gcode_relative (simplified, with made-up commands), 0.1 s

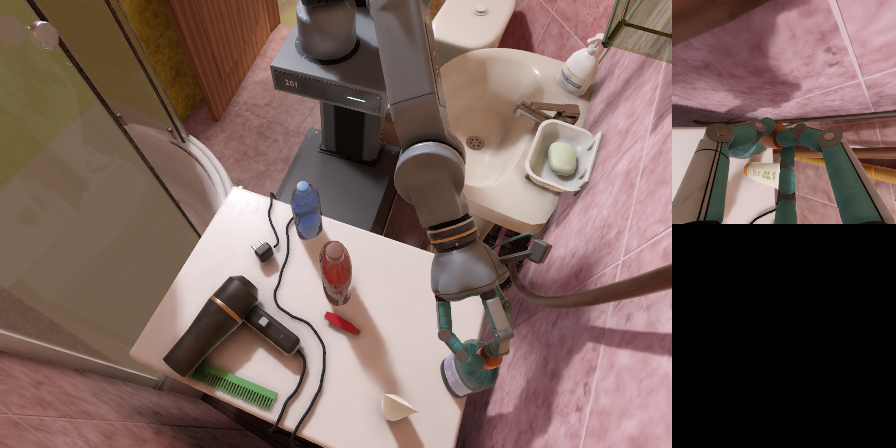R 723 478 213, 65 58 -49, 76 -49 43, 11, tips 0 -20 145, 0 0 135, -15 14 146. Camera 876 327 741, -44 -17 -88, -34 94 -2

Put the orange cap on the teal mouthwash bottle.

G91 G1 X-1.8 Y0.7 Z2.1 A0.0 B0.0 C0.0 S12.2
M100 (thumb) 0.0 -5.7 5.1
M100 (index) 3.0 1.0 2.9
M100 (middle) -2.1 6.0 9.0
